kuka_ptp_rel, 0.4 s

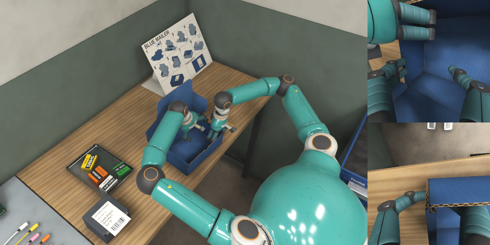R joints 116 65 -70 111 98 -93 -21, 481 -135 12, 1 0 -100, -6 100 0, 9, tips 0 -11 129, 12 15 131, -12 15 132. L joints 123 45 -73 85 109 -68 -22, 552 -71 65, 2 -49 -87, -3 87 -49, 83, tips 0 49 145, 12 -51 147, -12 -51 147. Torso joints 342. Base. Camera -53 616 1053, 49 -49 -72, -71 -70 0

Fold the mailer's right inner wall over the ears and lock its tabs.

R: PTP_REL {A1 0.03, A2 -0.06, A3 -0.01, A4 -0.06, A5 0.00, A6 -0.02, A7 0.01}
R: GRIP(14.7)
R: SET_thumb({thumb_x 0.0, thumb_y -3.1, thumb_z 0.1})
R: SET_index({index_x 0.0, index_y -0.5, index_z 0.1})
R: SET_middle({middle_x 0.0, middle_y 1.2, middle_z 0.2})
L: GRIP(67.0)
L: SET_index({index_x 0.0, index_y 2.3, index_z -1.2})
L: SET_middle({middle_x 0.0, middle_y 3.3, middle_z -1.8})
